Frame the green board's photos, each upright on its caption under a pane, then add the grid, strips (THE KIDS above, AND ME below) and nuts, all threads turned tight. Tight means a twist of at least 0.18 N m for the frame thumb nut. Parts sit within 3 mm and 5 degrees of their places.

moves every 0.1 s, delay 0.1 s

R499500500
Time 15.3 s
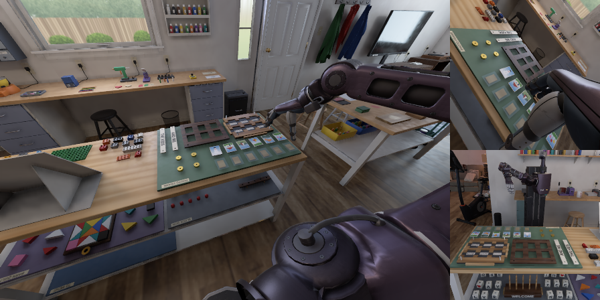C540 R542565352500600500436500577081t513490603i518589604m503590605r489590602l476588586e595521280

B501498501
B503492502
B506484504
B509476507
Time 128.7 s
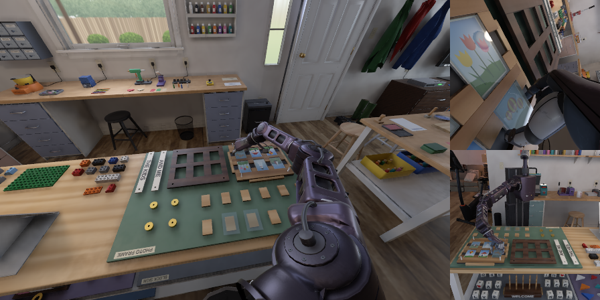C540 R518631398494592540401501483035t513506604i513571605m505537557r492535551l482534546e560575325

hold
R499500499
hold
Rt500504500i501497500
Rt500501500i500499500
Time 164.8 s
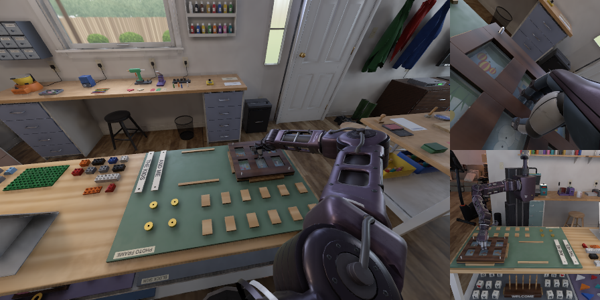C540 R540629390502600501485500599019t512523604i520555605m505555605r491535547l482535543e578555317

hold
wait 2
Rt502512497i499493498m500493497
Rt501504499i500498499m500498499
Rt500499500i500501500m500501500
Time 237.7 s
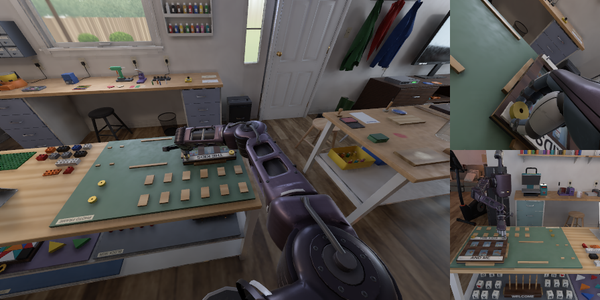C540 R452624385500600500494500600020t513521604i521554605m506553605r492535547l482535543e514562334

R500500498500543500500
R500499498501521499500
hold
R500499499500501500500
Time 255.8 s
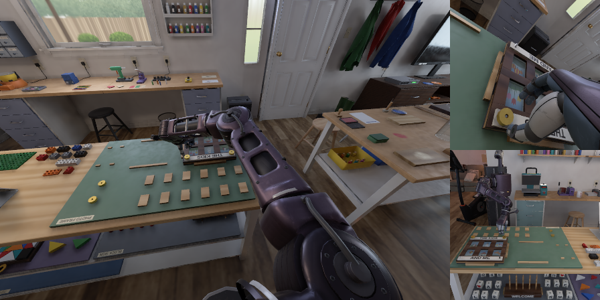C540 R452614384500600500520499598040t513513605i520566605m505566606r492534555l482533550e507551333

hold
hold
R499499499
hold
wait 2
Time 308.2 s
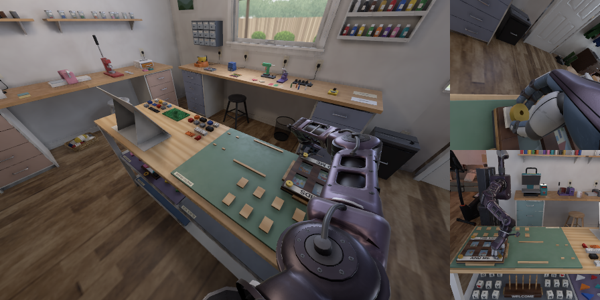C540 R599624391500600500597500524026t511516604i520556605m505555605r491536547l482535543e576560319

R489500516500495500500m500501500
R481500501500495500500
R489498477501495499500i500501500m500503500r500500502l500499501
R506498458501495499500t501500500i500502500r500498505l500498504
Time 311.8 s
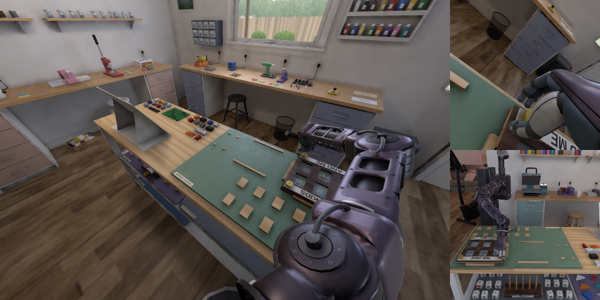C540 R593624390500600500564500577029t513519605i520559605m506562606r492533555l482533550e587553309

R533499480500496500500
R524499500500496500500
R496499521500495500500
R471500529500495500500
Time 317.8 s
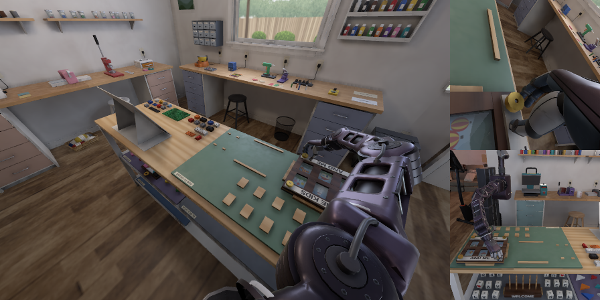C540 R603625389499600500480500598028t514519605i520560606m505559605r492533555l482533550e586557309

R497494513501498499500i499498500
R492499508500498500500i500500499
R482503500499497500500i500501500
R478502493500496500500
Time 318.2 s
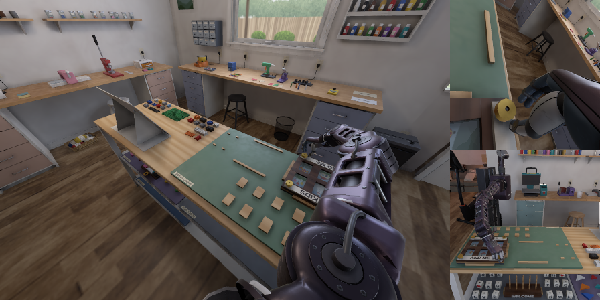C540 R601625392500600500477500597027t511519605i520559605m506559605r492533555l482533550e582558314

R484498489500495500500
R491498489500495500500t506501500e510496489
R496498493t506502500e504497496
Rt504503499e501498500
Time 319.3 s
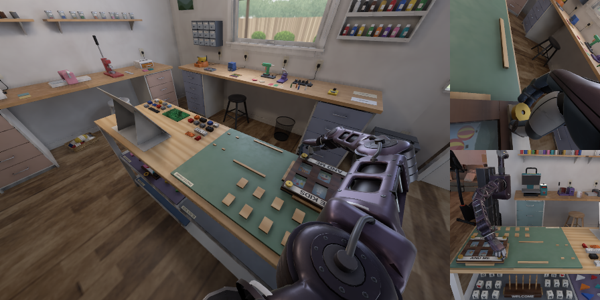C540 R597626389500600500471500596028t513519605i520559605m506559605r492533555l482533550e586557309

hold
hold
Rt500506500i500495500m500494500
hold
Ri500495500m500494500
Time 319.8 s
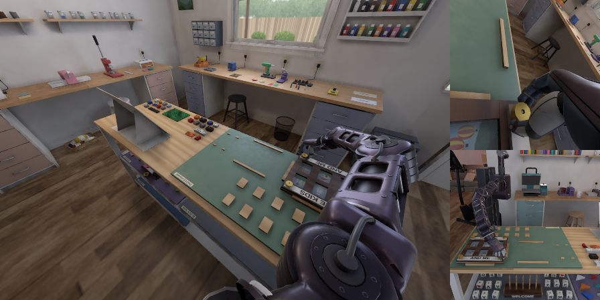C540 R597626389500600500471500596023t513521605i520557605m506557606r492533555l482533550e586557309

Rt500500499i500495500m500499499
Rt500510498i500496499m499494498
Rt502522493i499491497m499489495r500500498l500500498
Rt503532487i498487495m499484493
Rt503532486i498487495r500500497
R499499499500504500500i498486495m499483493l501500498
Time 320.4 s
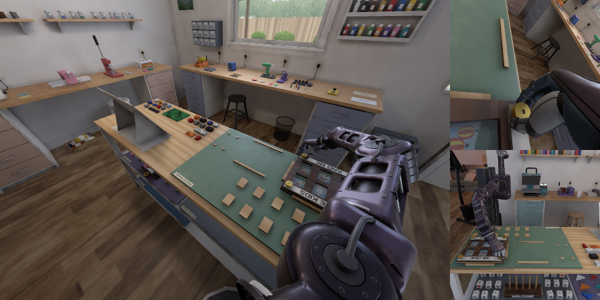C540 R597626389500600500471500596018t513523604i520553605m505555605r492533554l482533548e586557309

R500500498500515500500r500500498
R501499497500527500500r500500498l501500498
R501499498500532500500m500483492r500500498l500500498
R500499498500532500500
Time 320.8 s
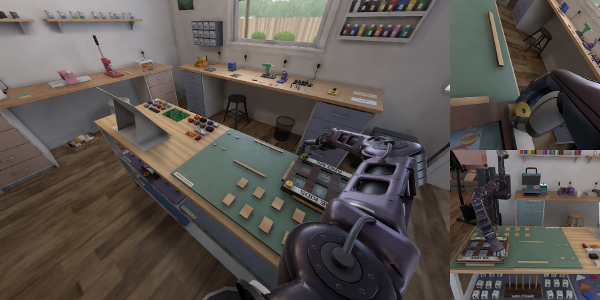C540 R598626389500600500495500600018t513524604i520554605m504556606r492533551l483533546e589554305

R499499498500532500500t502529487i497485494r500500498l500500498
R500499498500525500500
R500499498501514500500
Rr500501499l500501499
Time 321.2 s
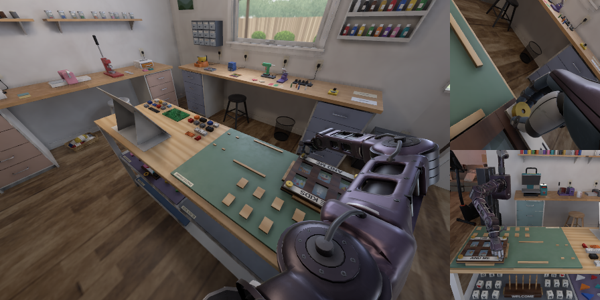C540 R597626389499600500531500595018t514524604i519554605m504555606r492533549l482533544e589552305

hold
hold
hold
Rt501529487r500501499l500501500
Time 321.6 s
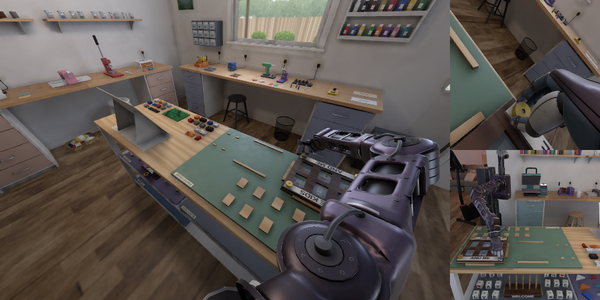C540 R597626389499600501533499594018t514524604i519554605m504555606r492534548l482534543e589552305

hold
hold
R500499498499512500500
R500499498499529500500r499501499
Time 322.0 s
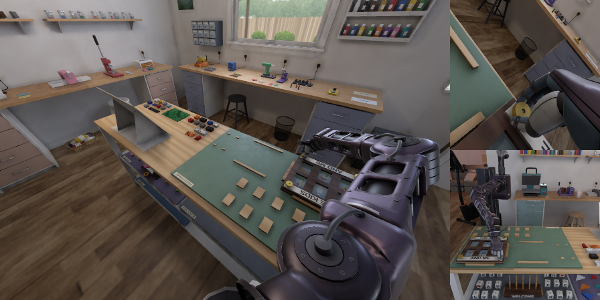C540 R597626389499600501534499594018t514524604i519554605m504555606r492535548l482535543e589553305

R500499498499542499500
R500499498500546499500
R500499497500535499500
hold
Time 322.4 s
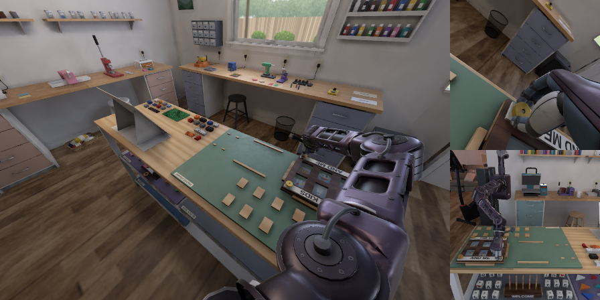C540 R597626389500600501577500564018t513524604i519554605m504555606r491536547l482535543e584555311

hold
hold
R500499497499518501500t500529487
R500499497499535501500
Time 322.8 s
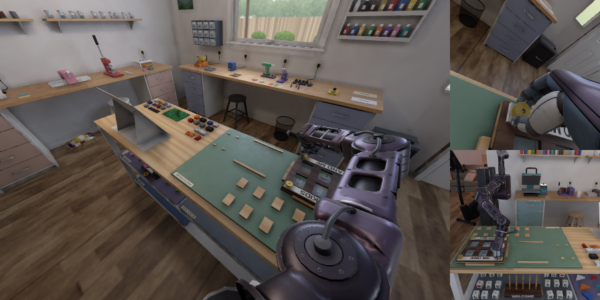C540 R597626389500600501583499556018t513524604i519554605m504555606r491536547l482535543e583556312

R500499498499546500500
R499499497499543500500
R499499496500529500500
R499498496500513500500
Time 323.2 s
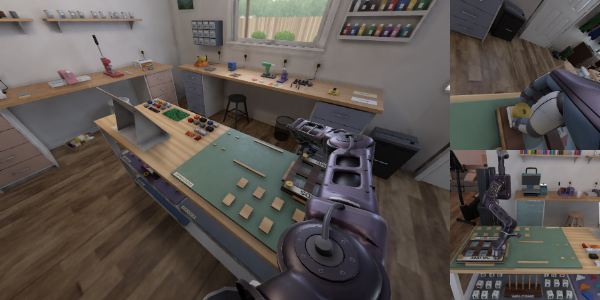C540 R598626389500600500600500504018t510524604i519553605m505556606r491536547l482535543e571562322

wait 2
Rt505529488
Rt502516496i499493498m500490497
Rt499500500i500499500m500499500
Rt500498500i500502500m500502500
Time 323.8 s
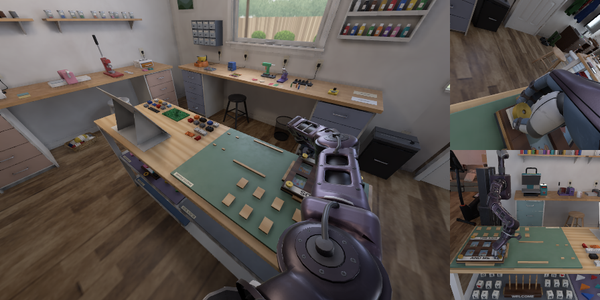C540 R597626389500600501600500498019t510523604i520553605m505556606r491536547l482535543e570562322

Rt500497500i500504500m500504500
Rt501492499i500509500m500508499r500500501l500500501
Rt502492499i500510500r501497503l500499503
Rt502495500i500507500m500503499r500498505
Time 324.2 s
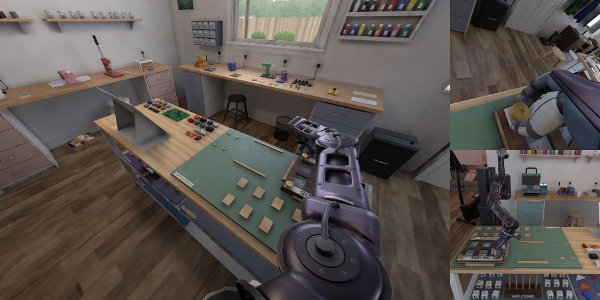C540 R598625389500600501600500498031t510517604i520560605m505562606r491536548l482535544e570562323

Rt502499501i500501500r500499503l501498504
R498500499500499500500r500500502l500500503
R498500498500496500500t501501500r500500502
R500499499500483500500l500500501
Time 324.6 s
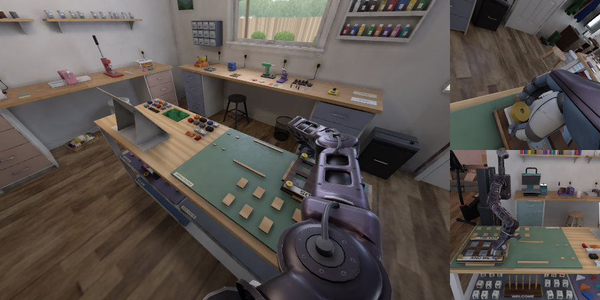C540 R597626389500600500600500499036t512515605i520564605m505564605r492534552l482533548e571562322

R500499499500463500500r500500502l500500501
R500498498500447500500r500500502
R499499497500441500500
R499499498500442500500l501500501
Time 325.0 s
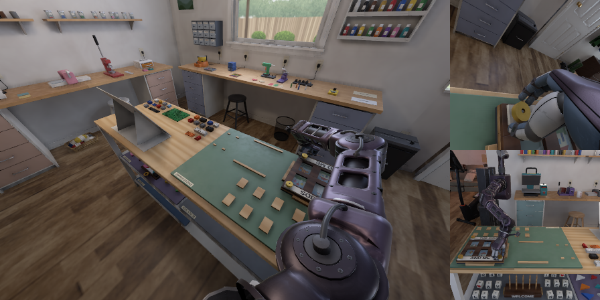C540 R597626389500600500587500549036t513515604i520563605m505564605r492533554l481534549e584555312

R499499499500448501500r500500501l501499501
R499499499500453501500e512495486
R499499499501459501500
R500498500501465500500
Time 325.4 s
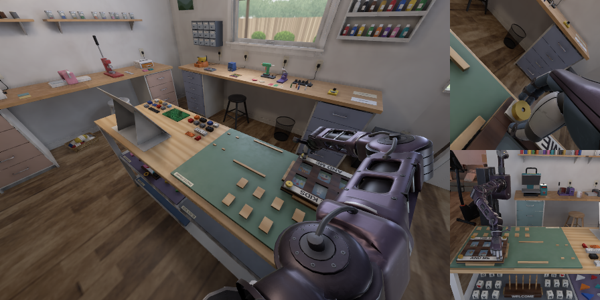C540 R597625388500600499536501593036t513515604i520563605m505564605r492533555l482533550e589552305

R500498500501468500500
R499499500501470500500
R498498500501479500500
hold
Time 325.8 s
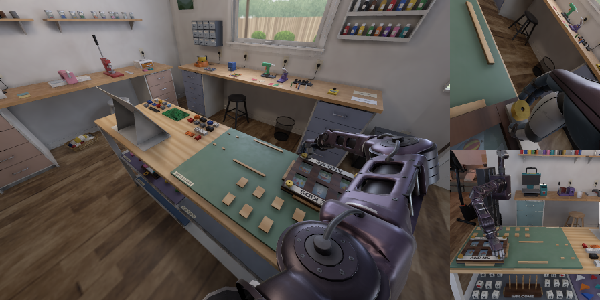C540 R598625389500600500494500600036t513515604i520563605m505564605r492533555l482533550e589554306

hold
hold
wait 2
Rt500504500i500495500m500496500
Rt500505500m500495500
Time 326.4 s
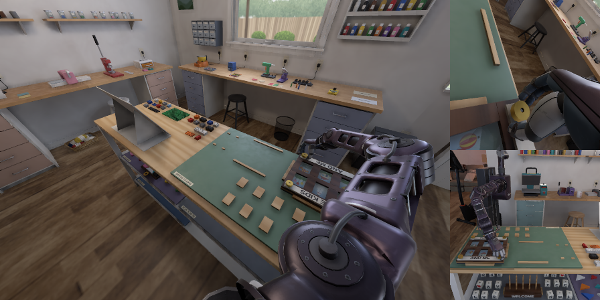C540 R598625389500600500490500600034t513516604i520562605m505563605r492533555l482533550e589554306

Ri500495500
Rt500504500i500495500m500495500
Rt500504500i500495500m500495500
Ri500499500m500495500
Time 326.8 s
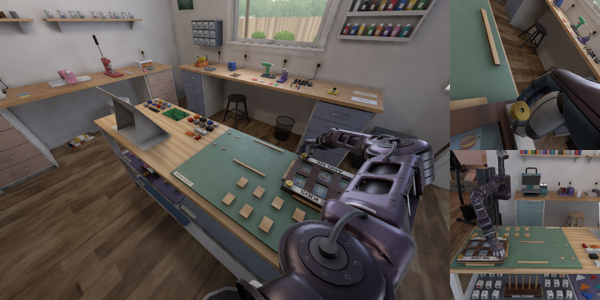C540 R598625389500600500490500600024t513521604i520557606m505557605r492533555l482533550e589554306

Rt500504500i500501500m500501500
Rt501510497i499493498m500495498r500501499l500500499
Rt502522492i498486496m500489495r500500498l500500498
Rt502523491i498485495m500487494r500500497
R499499499500501500500t502523492i498485496m499486495l501500498
R499499499500510500500t502523491r500500498l501501498
R498499498500521499500t502524491r500500498
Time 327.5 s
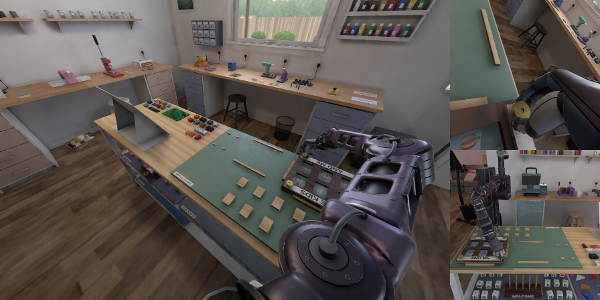C540 R598625389499600500492500600019t513524604i520555605m505556605r492533553l482533548e589553306

R498499498500529499500t503528488i497485494m500485493r500500498l500500498
R498499499500532500500t505530486i497483493m500483492r500500498l500500498
R499499499500534500500t508531486m500482491r500500498
R499499499500531500500r500500498l500500498
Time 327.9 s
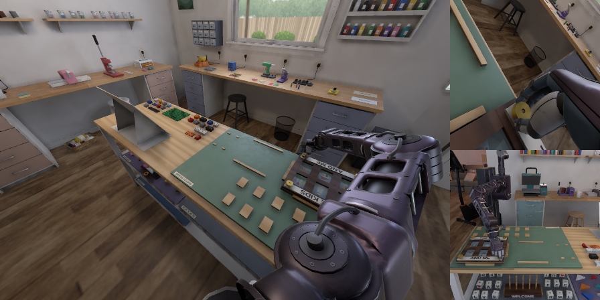C540 R597625389500600500529500596017t508525603i521553605m504556605r492533550l482533545e589551306

R500498499501519500500t511530486r500501498
R500498499501508500500
Rt512531485l500501499
hold
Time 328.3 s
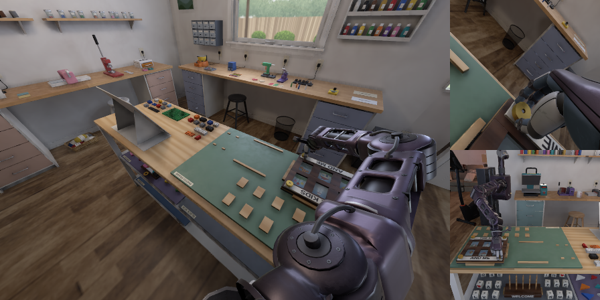C540 R597625389500600501550500587017t507525603i522553605m504555605r492534548l482533544e588551307

R500498498500502500500
R500499499499518500500t513531485i495483493r500501499l500501499
R500499499499538500500
R499498499500537500500
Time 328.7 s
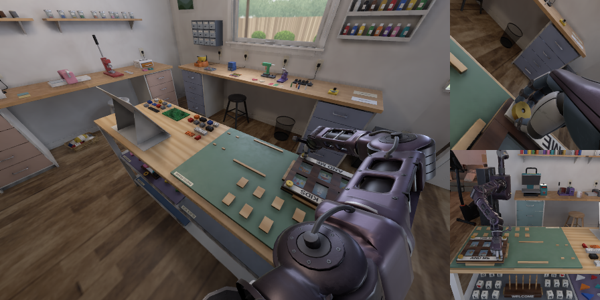C540 R597625389500600500562500579017t508525603i521553605m503556605r492535547l482535543e586553309

Rt514531485r499501499
hold
R500498497500501500500
Rt516531485
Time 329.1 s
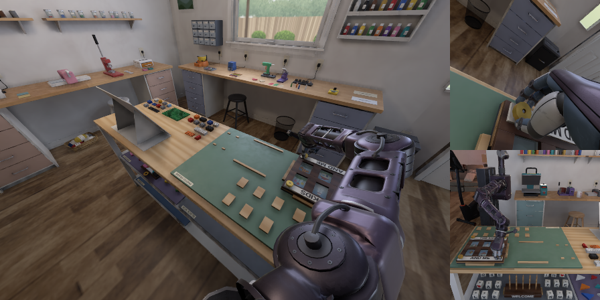C540 R597625389500600500579500561017t507525603i521553605m503556605r491536547l482535542e585554311

Rt511520493i497489496m501489496
Rt502504499i499498499m500498499
Rt499498500i500502500m500501500
Rt499496500i500503500m499503500
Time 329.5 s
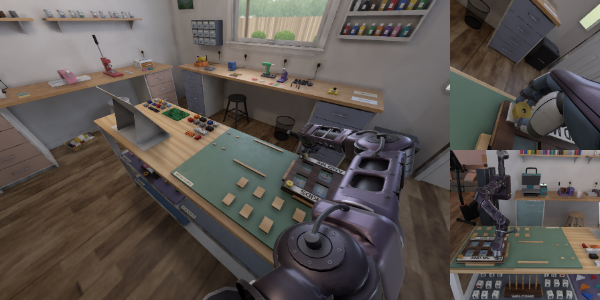C540 R597625389500600500580500561019t507524603i522555605m504558605r491536547l482535542e585554311

Rt501491500i500507500m500507500r500499501l500500501
Rt504488501i500511500m501510500r500499503l501498502
Rt504491501i498510500m502506500r500499506l500499503
Rt504496501i498504500r500499505l501498505
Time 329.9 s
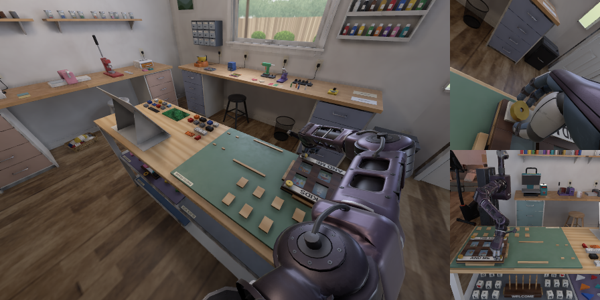C540 R597624389500600500580500560038t509515604i522564605m504566605r491535548l482534544e585554311

hold
Rr500500502l500500503
R499495499r500500502l500500502
R499484499t501500500
